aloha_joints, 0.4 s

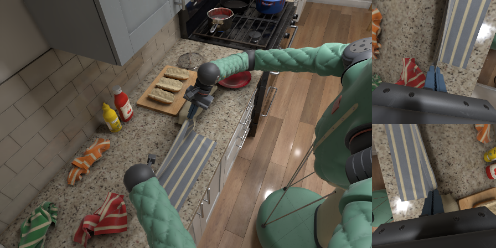R joints 61 27 -57 121 -120 97 172, 686 39 591, 31 31 -90, 95 -14 28, 2. L joints 115 71 -120 114 95 -63 -59, 729 410 581, 25 -21 -95, -95 14 -28, 2. Torso joints 708. Base. Camera 411 681 1366, 27 -58 -76, -94 -33 -8
[2.016, 1.236, -2.087, 1.987, 1.653, -1.095, -1.033, 0.02, 1.061, 0.477, -0.986, 2.105, -2.102, 1.688, 3.010, 0.02, 0.708, 0.000, 0.000, 0.000]

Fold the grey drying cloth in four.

[2.020, 1.235, -2.096, 1.985, 1.655, -1.089, -1.036, 0.00, 1.063, 0.476, -0.990, 2.101, -2.103, 1.686, 3.009, 0.00, 0.716, 0.000, 0.000, 0.000]
